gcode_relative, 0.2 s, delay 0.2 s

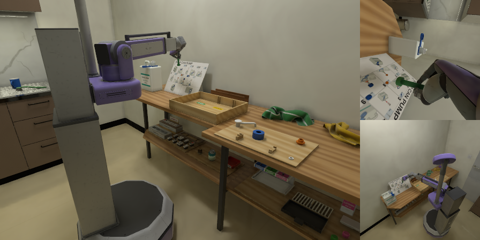R 644 445 1092, 70 46 -55, -53 85 2, 0, tips 15 36 121, 16 60 122, 7 33 70, -8 29 64, -17 31 56. Base. Camera -176 -1100 1254, 44 82 -37, 88 -48 -2

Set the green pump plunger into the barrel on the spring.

G91 G1 X-24.2 Y56.4 Z14.3 A0.1 B0.1 C4.5 S0.6
